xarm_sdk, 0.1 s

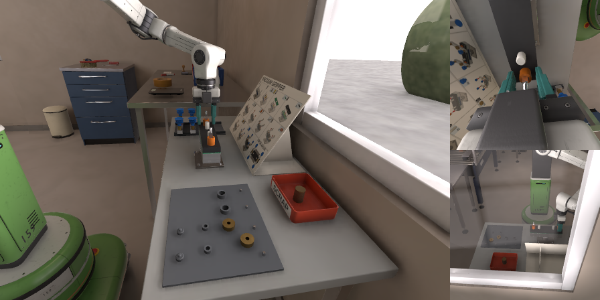R 630 127 124, 0 -1 -100, -100 0 0, 44. Base. Camera 564 -649 395, 16 88 -45, 99 -16 3
arm.set_servo_cartesian([629.8, 127.0, 124.3, -179.8, -0.3, -90.0])
arm.set_gripper_position(395)
base.move(0.0, 0.0, 0.0)

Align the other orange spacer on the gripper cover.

arm.set_servo_cartesian([630.0, 126.0, 125.0, -179.8, 0.2, -90.0])
arm.set_gripper_position(33)
base.move(0.1, 0.1, 0.0)
